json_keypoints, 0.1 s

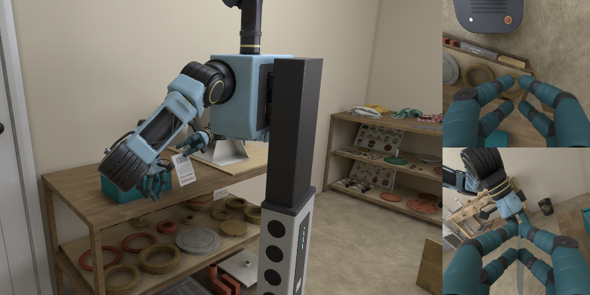R 308 -1 199, 3 99 -15, 88 -10 -47, 0, tips 19 -4 130, 19 9 130, -19 8 131, -19 -5 131. L 303 175 91, 0 0 -100, 0 100 0, 4, tips 19 10 131, 19 -10 131, -19 -10 131, -19 10 131. Base. Camera -403 955 565, 48 -83 -28, -86 -50 2
{"right": {"points": [304.3, -119.7, 217.4, 299.4, -0.2, 203.8, 316.9, -2.2, 194.4], "thumb": [18.5, -4.5, 130.0], "index": [18.6, 8.7, 130.4], "middle": [-18.6, 7.9, 130.8], "ring": [-18.6, -5.4, 131.1]}, "left": {"points": [303.2, 175.2, 211.3, 303.3, 187.2, 91.3, 303.3, 163.2, 91.3], "thumb": [18.9, 10.2, 131.0], "index": [18.6, -10.0, 130.8], "middle": [-18.6, -10.4, 130.9], "ring": [-18.6, 10.0, 131.2]}, "base": [0.0, 0.0, 0.000]}

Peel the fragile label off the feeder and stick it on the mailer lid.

{"right": {"points": [303.7, -120.0, 217.5, 298.7, -0.4, 204.1, 316.4, -2.4, 194.5], "thumb": [18.5, -2.0, 129.1], "index": [18.6, 4.9, 129.1], "middle": [-18.6, 3.2, 129.0], "ring": [-18.6, 0.0, 128.9]}, "left": {"points": [302.6, 174.9, 211.5, 302.8, 187.2, 91.6, 302.7, 162.9, 91.5], "index": [18.6, -10.4, 131.0], "ring": [-18.6, 9.8, 131.1]}, "base": [2.7, 2.6, -0.003]}
